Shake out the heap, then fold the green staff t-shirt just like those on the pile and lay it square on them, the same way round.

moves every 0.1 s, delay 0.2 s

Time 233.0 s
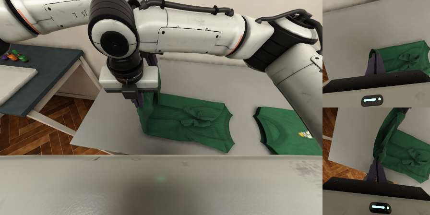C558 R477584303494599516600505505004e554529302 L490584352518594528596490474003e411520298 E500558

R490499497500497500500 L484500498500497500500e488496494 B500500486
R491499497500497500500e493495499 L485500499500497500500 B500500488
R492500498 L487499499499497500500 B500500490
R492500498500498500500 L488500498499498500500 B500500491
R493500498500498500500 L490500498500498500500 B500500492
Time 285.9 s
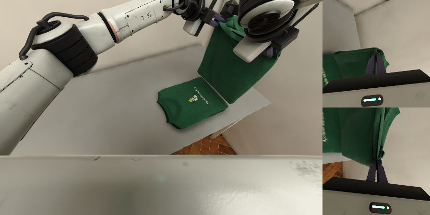C558 R586549329574554540550416522006e595480269 L562549383578538550535408516006e452532302 E500558

L502501501501500499500
hold
L499500500
hold
hold
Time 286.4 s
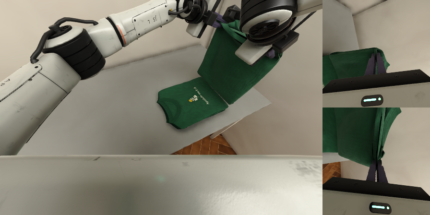C558 R588549330574553541549415522006e596480269 L564549384578537551534407515006e454533302 E500558

hold
hold
hold
hold
hold
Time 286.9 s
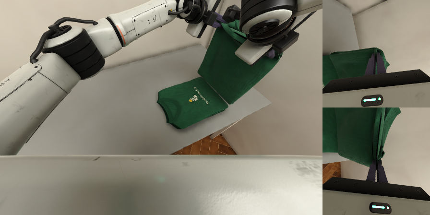C558 R588549330574553541549416522006e596480269 L564549384578537551534407515006e454533302 E500558

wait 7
R500500500
R501503500500500499500 L502503501
R502506500 L504506502501500498500
R502508501 L505508502
R501508501 L504507501501500498500
R501507500 L504507501501500498500
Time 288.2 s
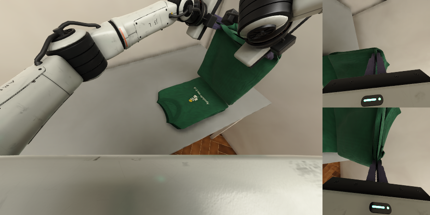C558 R589552330574553541548415522006e596481270 L565552384579535551532406514006e455535301 E500558

R501507500 L504508502501500497500
R502507500 L505507502501500497500
R502507500 L504507502501500498500
R502507500501500499500 L504507502501500498500
R501507500 L503507501501500498500
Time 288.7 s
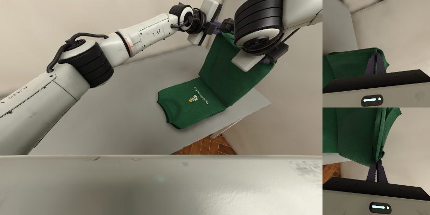C558 R589556330574553541548415522006e596483272 L568556385580531551529405513006e457539301 E500558

R496506498 L498506499
R491505496 L491505497500500500500
R489505495 L488505495500500501500
R489505495 L488505494500500501500
R490505495 L489505494499500501500
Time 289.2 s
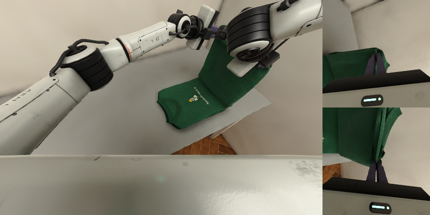C558 R587559329575552541548415521006e594484275 L565560384580530551528405513006e453542301 E500558

R490505495 L489505495499500502500
R489506494 L488505495
R489507494499500500500 L488506494500500501500
R488506495499500501500 L488507494499501501500
R489506495 L488506494499501501500
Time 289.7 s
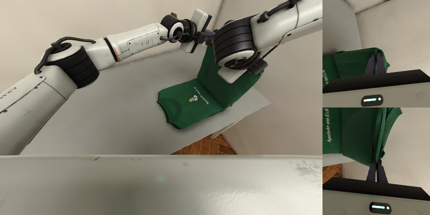C558 R581563326575552541548415522006e589485279 L559563381579533551531406513006e444541303 E500558

R489507495 L488506495499500502500
R489507495 L488507495
R489506495 L488507494499500501500
R489507494500500501500 L488507494499500501500
R489508495 L488507495500500502500
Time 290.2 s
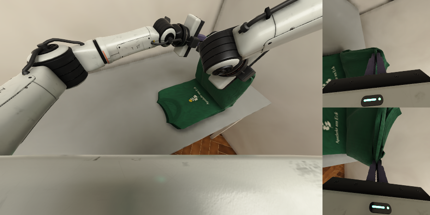C558 R574566324574553541549415522006e583486283 L552566378578536550533407515006e436542303 E500558

R489508495499500501500 L488508495e486499499
R489509495 L488509495499500501500
R489509495 L488509494499500501500
R490509495500500501500 L488509494
R489509495e489502505 L488509495500500501500
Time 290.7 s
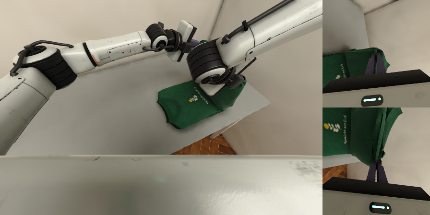C558 R568571321573555540550416523006e578489287 L546571375577539550536408516006e429543302 E500558

R489509495 L489509495499500501500
R489509495500500501500 L488509495499500501500
R490509495 L488509494
R490509495499500501500 L488509495500500502500
R489510495 L488510495499500502500
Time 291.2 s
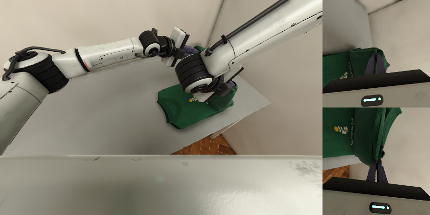C558 R562576318572556540552417523006e572491290 L539576372577541550538409517006e422546301 E500558

R489512495 L489511495
R489512495500500501500 L488512495500500501500
R489512495 L488512495500500501500
R489512495499500501500 L488512495499500501500
R489513495499500501500 L489512494499500501500e490499497
